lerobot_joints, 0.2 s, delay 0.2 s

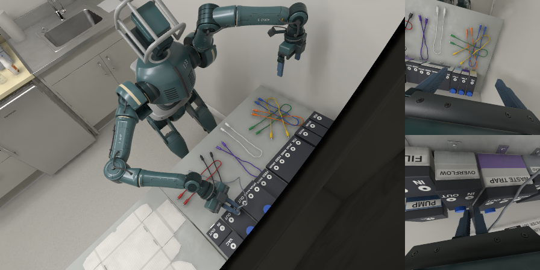R joints 78 51 -90 91 -131 33 -138, 653 -229 131, 77 25 -59, -31 95 0, 11. L joints 146 -17 136 80 35 85 143, 478 323 372, 0 0 -100, 0 100 0, 110. Torso joints 336. Base. Camera 842 -365 1039, -50 27 -82, 69 70 -19
{"right_j1.pos": 77.8, "right_j2.pos": 51.0, "right_j3.pos": -90.3, "right_j4.pos": 90.7, "right_j5.pos": -131.4, "right_j6.pos": 33.3, "right_j7.pos": -137.7, "right_grip.pos": 10, "left_j1.pos": 145.7, "left_j2.pos": -17.1, "left_j3.pos": 136.1, "left_j4.pos": 79.6, "left_j5.pos": 34.6, "left_j6.pos": 84.7, "left_j7.pos": 143.0, "left_grip.pos": 100, "t1.pos": 336.1, "forward.pos": 0.0, "left.pos": 0.0, "turn_left.pos": 0.0}

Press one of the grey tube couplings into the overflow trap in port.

{"right_j1.pos": 75.8, "right_j2.pos": 50.7, "right_j3.pos": -90.7, "right_j4.pos": 89.8, "right_j5.pos": -132.5, "right_j6.pos": 32.1, "right_j7.pos": -137.1, "right_grip.pos": 0, "left_j1.pos": 145.6, "left_j2.pos": -17.1, "left_j3.pos": 136.2, "left_j4.pos": 79.4, "left_j5.pos": 34.6, "left_j6.pos": 84.7, "left_j7.pos": 143.1, "left_grip.pos": 100, "t1.pos": 336.1, "forward.pos": 0.0, "left.pos": 0.0, "turn_left.pos": 0.0}
